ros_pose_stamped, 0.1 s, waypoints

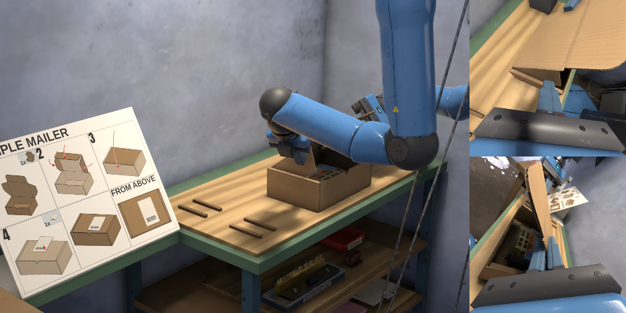R 448 -102 1005, 9 96 -27, 60 16 78, 7. L 392 109 997, 27 -61 -74, -92 -40 -1, 0. Base. Camera -796 1323 1606, 72 -61 -34, -65 -76 0
right_pose: {position: {x: 0.4479, y: -0.1015, z: 1.0053}, orientation: {x: -0.279, y: -0.745, z: -0.584, w: 0.160}}
right_gripper: {position: 0.0075}
left_pose: {position: {x: 0.3917, y: 0.1093, z: 0.9973}, orientation: {x: 0.780, y: -0.514, z: 0.300, w: 0.194}}
left_gripper: {position: 0.0000}
base: {forward: 0.0000, left: 0.0000, turn_left: 0.000}

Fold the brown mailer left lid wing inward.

right_pose: {position: {x: 0.4483, y: -0.1003, z: 1.0047}, orientation: {x: -0.279, y: -0.745, z: -0.584, w: 0.161}}
right_gripper: {position: 0.0004}
left_pose: {position: {x: 0.3910, y: 0.1006, z: 1.0402}, orientation: {x: 0.778, y: -0.515, z: 0.301, w: 0.198}}
base: {forward: -0.0002, left: -0.0003, turn_left: 0.001}
